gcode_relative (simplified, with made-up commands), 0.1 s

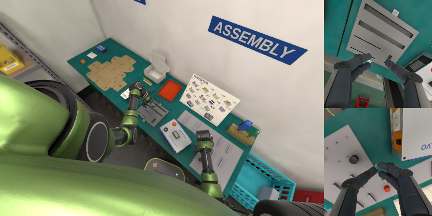R 346 -172 92, 12 6 -99, 64 76 13, 1, tips 0 -10 146, 12 9 147, -12 8 146. L 517 306 149, 0 -1 -100, 5 -100 1, 30, tips 0 24 146, 12 -23 146, -12 -23 146. Base. Camera 94 24 1015, 45 18 -87, 36 -93 0

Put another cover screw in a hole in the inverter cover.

T1 G91 G1 X10.0 Y12.5 Z0.4 A0.1 B-0.2 C4.1 S0.0
T2 G91 G1 X0.0 Y0.0 Z0.0 A0.0 B0.0 C0.0 S30.4
